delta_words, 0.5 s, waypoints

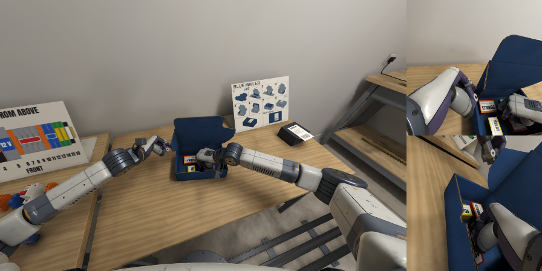R -11 601 381, -16 98 9, -86 -18 48, 0, tips 21 44 80, 17 46 124, 6 43 74, -10 40 66, -22 39 60. L -147 476 396, 72 65 24, 25 7 -96, 0, tips 21 -44 80, 16 -54 126, 6 -44 74, -10 -40 66, -22 -39 60. Base. Head 0 45. Camera 616, 0 71 71, 100 0 0

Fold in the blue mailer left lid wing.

R right 1 down 7 away 1 tipaway 0t500500500i498508502m500500500r500500500l500500500 L right 60 up 5 away 50 tipaway 15 ccw 12 tipleft 3t500500499i502511496m500500499r500500500l500501500 B500500500 E496499
